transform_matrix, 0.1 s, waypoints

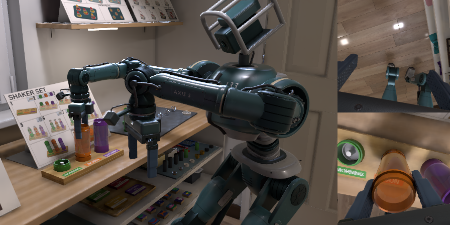R 543 -267 131, 0 -1 -100, -55 -83 0, 57. L 502 212 199, 0 0 -100, 0 -100 0, 110. Base. Camera 799 933 558, -44 -85 -28, -89 45 1
right matrix: 0.834 -0.552 0.001 0.543 -0.552 -0.834 -0.005 -0.267 0.004 0.004 -1.000 0.131; gripper: 0.057
left matrix: 1.000 0.001 0.000 0.502 0.001 -1.000 0.000 0.212 0.000 0.000 -1.000 0.199; gripper: 0.110
base: 0.000 0.000 0.000

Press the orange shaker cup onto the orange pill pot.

right matrix: 0.833 -0.554 0.002 0.543 -0.553 -0.833 -0.004 -0.267 0.004 0.002 -1.000 0.127; gripper: 0.047
